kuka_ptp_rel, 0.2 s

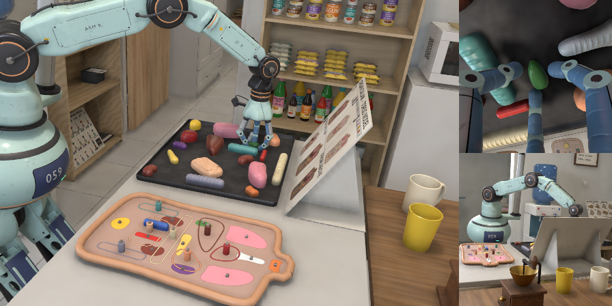R joints -36 59 59 -6 56 2, 504 386 20, -1 -1 -100, 80 60 -1, 35, tips 0 -26 146, 22 13 146, -22 12 147. Torso joints 255. Base. Camera 685 -869 582, -18 88 -43, 97 24 8

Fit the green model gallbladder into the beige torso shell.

PTP_REL {A1 0.00, A2 0.06, A3 -0.04, A4 0.00, A5 -0.02, A6 0.00}
GRIP(25.0)
SET_thumb({thumb_x 0.0, thumb_y 4.6, thumb_z -0.7})
SET_index({index_x -3.5, index_y -2.0, index_z 0.0})
SET_middle({middle_x 4.7, middle_y -3.0, middle_z 0.4})
